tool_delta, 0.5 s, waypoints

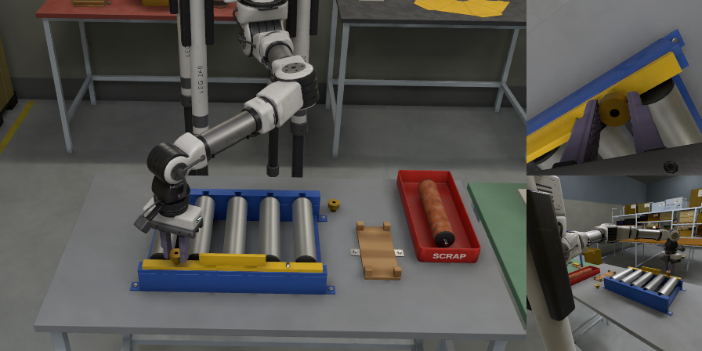R -171 890 1017, 0 100 0, -94 0 34, 27. Base. Camera 989, 1 56 83, 100 -1 0

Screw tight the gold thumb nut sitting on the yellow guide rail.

R497500500500499633473 B500500500
